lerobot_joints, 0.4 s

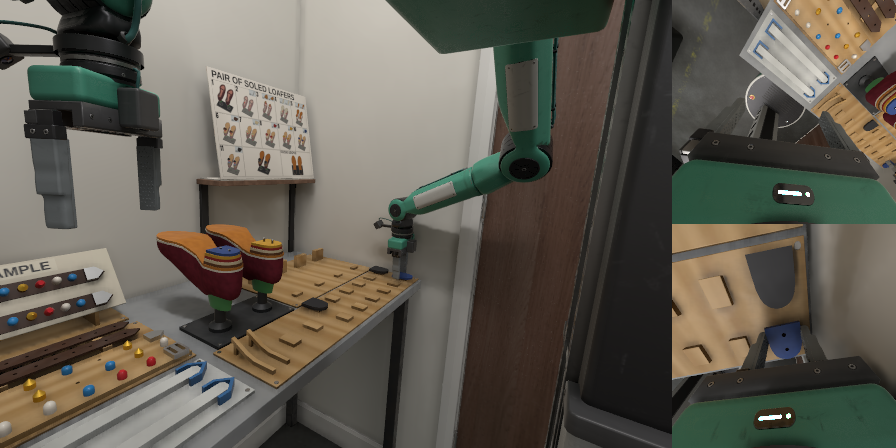R joints -10 40 1 70 40 -64 -15, 354 -624 21, 1 -7 -100, 2 -100 7, 48. L joints 47 52 -81 135 -126 89 -69, 340 192 301, 0 0 -100, 50 -86 0, 110. Torso joints 923. Base. Camera -37 343 353, 55 -82 -18, -83 -56 5
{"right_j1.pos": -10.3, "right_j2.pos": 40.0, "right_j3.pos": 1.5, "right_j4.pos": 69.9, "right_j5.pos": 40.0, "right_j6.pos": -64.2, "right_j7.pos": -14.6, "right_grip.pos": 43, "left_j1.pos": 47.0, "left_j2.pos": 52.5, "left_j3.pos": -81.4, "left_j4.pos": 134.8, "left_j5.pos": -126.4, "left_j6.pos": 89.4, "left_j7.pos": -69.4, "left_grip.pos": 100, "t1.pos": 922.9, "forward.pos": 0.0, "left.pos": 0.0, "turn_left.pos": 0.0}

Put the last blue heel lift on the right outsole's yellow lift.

{"right_j1.pos": -13.0, "right_j2.pos": 41.5, "right_j3.pos": 2.8, "right_j4.pos": 77.5, "right_j5.pos": 40.0, "right_j6.pos": -68.5, "right_j7.pos": -10.7, "right_grip.pos": 34, "left_j1.pos": 47.0, "left_j2.pos": 52.5, "left_j3.pos": -81.4, "left_j4.pos": 134.8, "left_j5.pos": -126.4, "left_j6.pos": 89.4, "left_j7.pos": -69.4, "left_grip.pos": 100, "t1.pos": 922.8, "forward.pos": 0.1, "left.pos": 0.1, "turn_left.pos": 0.0}
